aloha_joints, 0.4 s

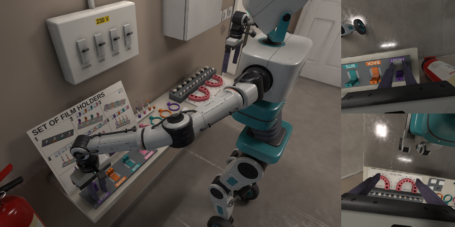R joints 99 57 -76 137 -71 100 -97, 290 -200 222, 0 0 -100, 0 100 0, 128. L joints 70 75 -86 43 98 -76 -34, 373 712 25, 0 -1 -100, 0 100 -1, 30. Torso joints 382. Base. Camera -111 930 795, 45 -63 -63, -81 -59 2
[1.218, 1.317, -1.498, 0.752, 1.716, -1.330, -0.588, 0.24, 1.728, 0.988, -1.335, 2.391, -1.239, 1.752, -1.698, 1.00, 0.382, 0.000, 0.000, 0.000]

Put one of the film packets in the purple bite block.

[1.217, 1.306, -1.498, 0.744, 1.712, -1.326, -0.586, 0.21, 1.728, 0.988, -1.335, 2.390, -1.239, 1.753, -1.698, 1.00, 0.382, 0.000, 0.000, 0.000]
